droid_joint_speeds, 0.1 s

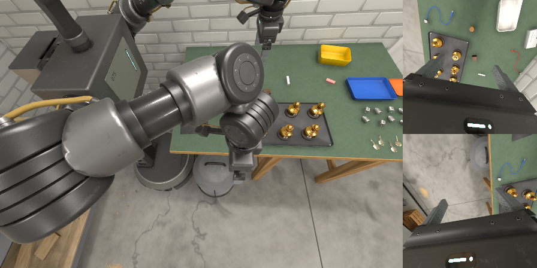R joints 141 30 -132 94 -75 41 144, 526 -315 290, 0 0 -100, 0 100 0, 110. L joints 126 -15 -147 40 -81 71 131, 627 86 310, 0 0 -100, 0 100 0, 110. Torso joints 726. Base. Camera 474 -464 737, -9 44 -89, 100 5 -7

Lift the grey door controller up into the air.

[0.00, 0.00, 0.00, 0.01, 0.00, 0.00, 0.00, 0.00, 0.00, 0.01, 0.02, 0.01, -0.01, -0.01, 0.00, 0.00, 0.000, 0.000, 0.000, 0.00]
